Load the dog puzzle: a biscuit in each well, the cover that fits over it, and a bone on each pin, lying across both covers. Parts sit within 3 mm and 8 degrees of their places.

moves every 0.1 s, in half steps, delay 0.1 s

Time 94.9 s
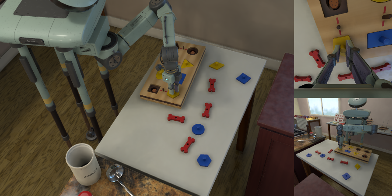C551 R494859545500600500556500583014e486802634

R500506500500500500514
hold
hold
hold
hold
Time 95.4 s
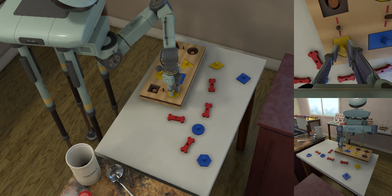C551 R494860545500600500556500583028e486802635

hold
R500482500
R501462497
R508450487e499474485
R517452469500502500508e512478468
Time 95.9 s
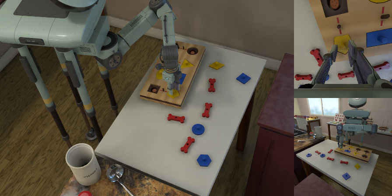C551 R494855544500600500556500583028e485801634

R531472445500504500500e539510442
R541494424500504500500e553528422
R546512414500504500500e548520413
R546516414499506498500e536508415
R546518414499506498500e530508417
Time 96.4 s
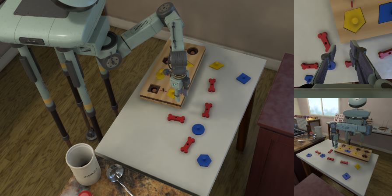C551 R503851527499600500559500581036e494802618

R548522413e527512414
R548526413499504498500e523514414
R545528417499506498500e518518418
R541530424e514520425
R535530435497504499500e510520437
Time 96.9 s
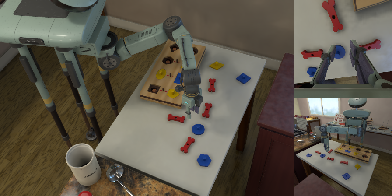C551 R515857505499600501562500578036e501805596

R526528453
R517526471
R511516483
hold
hold
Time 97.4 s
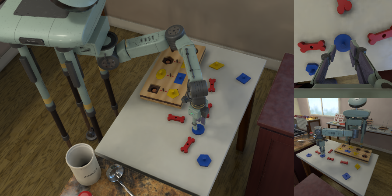C551 R520863496500600500563500577036e503810584

hold
R500518500
R502532499
R503534501
R500522500500500500473
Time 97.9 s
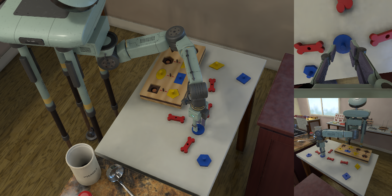C551 R521867496500600500563500577036e503811584

R498512501
hold
R500502500
hold
hold
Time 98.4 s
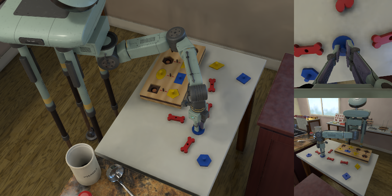C551 R520870496500600500563500577014e504813585

hold
hold
R499484504e497486503
R501466515e496478512
R501460540500502500500e494474536
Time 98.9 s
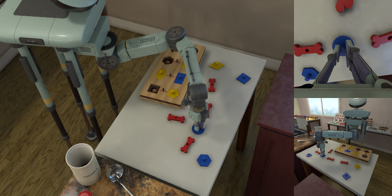C551 R520868496500600500563500577013e503812585

R502466567
R504472590500502500500
R503472599501504502500
R502476603e479488592
R502478603503504501500e474488590
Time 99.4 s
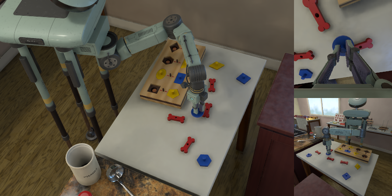C551 R521859517500600499565501576013e501808602

R503480605e468492592
R502482603501504502500e466498586
R504482602e462500585
R503484605501504502500e459504582
R503484605e454506580
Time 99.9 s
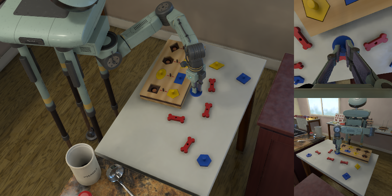C551 R522854544500600499567500574013e493806626

R503484605502504499500e450508577
R502486603e448506571
R503488607e445508568
R503488605501504502500e443506562
R503488607e431482558
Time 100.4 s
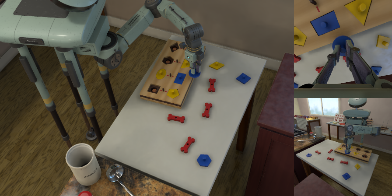C551 R522850575500600499570500572013e476809650

R505490604e431480552
R503492605502502499500e434496548
R503496605502504499500e441512544
R503498605500504500500e439498536
R503500592500504500500e442482527
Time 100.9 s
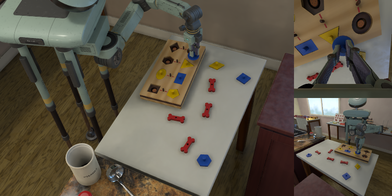C551 R523848599500600500572500570013e462808660

R501504582e450488522
R501512559
R502518542
R501512521
hold
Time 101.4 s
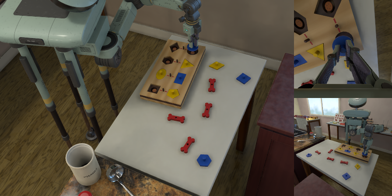C551 R524851616500600499573500569013e451808666

R500500500
R502500499501502502500
hold
R499500498500500500500
hold
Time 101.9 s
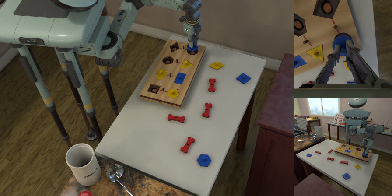C551 R524851616500600500573500568013e451808666

hold
R501518502
R499534503
R498536501
R500526500e497506503
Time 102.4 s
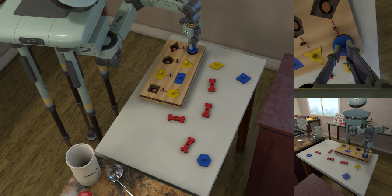C551 R524856617500600500573500568013e451810667

R500520500
R500516500
R500512500
R500506500500500500514
hold
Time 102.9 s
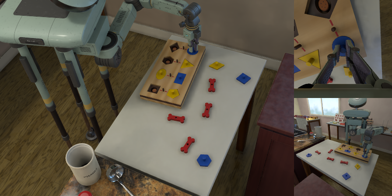C551 R524860617500600500573500568014e450812668

hold
hold
hold
hold
R501484497
R507468495
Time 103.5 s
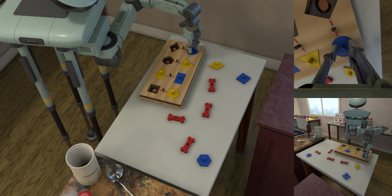C551 R524860617500600500573500568028e450812668

R528468482
R548480468500500500508
R565496454e566486460
R571506450e571492454
R575514448e572502452
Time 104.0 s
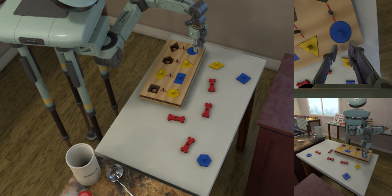C551 R532855611500600500573501568031e460809662

R575522448e571510450
R565526456e560508454
R556526461
R541528473
R526526484
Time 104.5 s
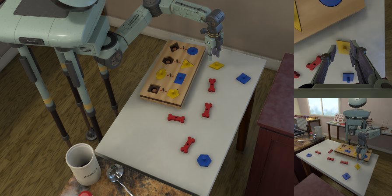C551 R550860598499600500573501568035e477811649

R513516494
hold
hold
hold
R500516500
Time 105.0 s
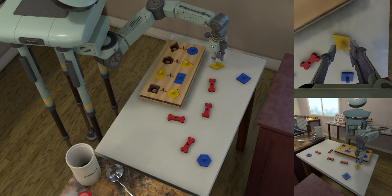C551 R554863596500600500573500568035e480813647

R501532497
R501534497
R500522500500500500473
R498512501
hold
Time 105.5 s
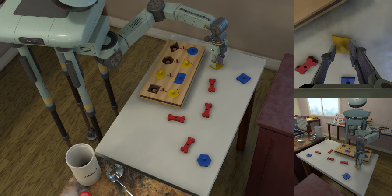C551 R554869596500600500573500568033e480816648

R500502500
hold
hold
hold
hold
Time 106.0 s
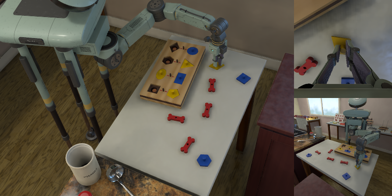C551 R554870596500600500573500568014e480817648

R500480500
R498458501500498500500e495476498
R486440507500490500500e486462503
R470438517500482500500e475462513
R456446526500472500500e461466526
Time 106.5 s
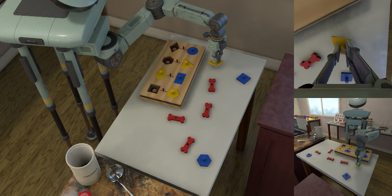C551 R552861597500600500570500572014e479812648

R445460532501466502500
R442470533501462502500
R440476534500462500500
R440482534500462500500e440480536
R440486536499462503500e439480532
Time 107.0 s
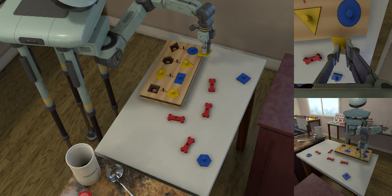C551 R538852605501600500544499590014e467806656

R442488533499462503500e440480527
R444490532499462503500
R442492533501462502500
R440494536500462500500
R440496534500462500500
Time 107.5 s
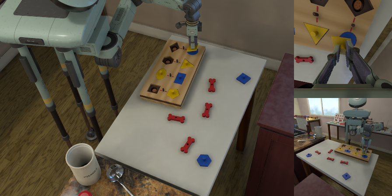C551 R522849614500600500511500599014e450801664

R442498533501462502500e432486517
R444500532501464502500e433484513
R442502533498464501500e430490512
R449504529498466501500
R456506526501470502500
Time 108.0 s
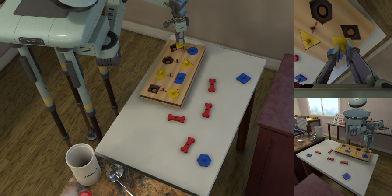C551 R507849623501600500477500597014e432799669

R465512521501478502500
R474514516500484500500
R487510506500492500500
R496502501
R500500500
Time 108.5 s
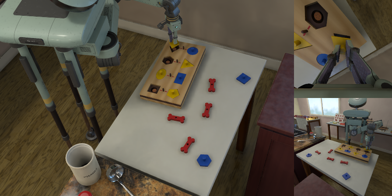C551 R500851626500600500462500593014e421800671

hold
R500502500
R501518502500502500500
R501532502500504500500
R501534502e501512504
R500528500500502500500e501506502
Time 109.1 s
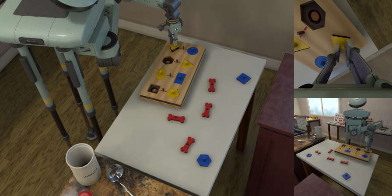C551 R500856627500600500464500593014e422801671

R500520500
R500516500
R500512500
R500506500500500500514
hold
